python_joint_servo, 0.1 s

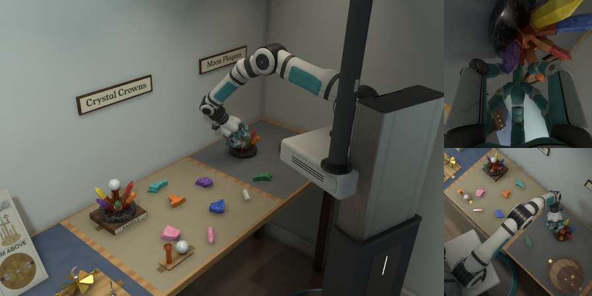R joints -17 70 66 -35 74 156, 640 32 896, -20 -63 -75, -42 -64 64, 33, tips 0 -41 147, 38 -12 147, 9 9 145, 12 -17 103, -12 -6 145. Torso joints 798. Camera -797 1010 1776, 76 -45 -47, -51 -86 1
arm.servo_j([-0.293, 1.222, 1.148, -0.606, 1.284, 2.714])
arm.gripper.move(0.033)
arm.move_thumb(0.000, -0.041, 0.147)
arm.move_index(0.038, -0.012, 0.147)
arm.move_middle(0.009, 0.009, 0.145)
arm.move_ring(0.012, -0.017, 0.103)
arm.move_little(-0.012, -0.006, 0.145)
torso.move(0.798)

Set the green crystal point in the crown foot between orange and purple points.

arm.servo_j([-0.290, 1.238, 1.129, -0.607, 1.284, 2.711])
arm.gripper.move(0.018)
arm.move_index(0.039, -0.013, 0.147)
arm.move_middle(0.000, 0.000, 0.138)
arm.move_ring(0.012, -0.017, 0.104)
arm.move_little(-0.002, 0.000, 0.139)
